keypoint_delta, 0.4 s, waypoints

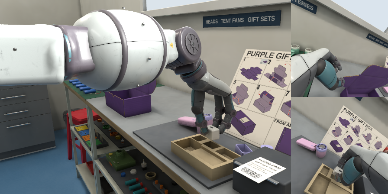R 163 278 682, 0 100 0, 90 0 44, 21, tips 22 38 153, 30 80 154, 6 79 155. L -143 184 1383, 47 58 -67, -82 0 -58, 30, tips 22 -33 153, 30 -83 155, 6 -83 154. Base. Camera 368, -1 26 97, 100 6 0

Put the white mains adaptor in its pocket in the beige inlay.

R487505498535500505509496492t501511497i500493498m500495498 L500500500497501497504500502t500500500i500500500m500500500 B500500500
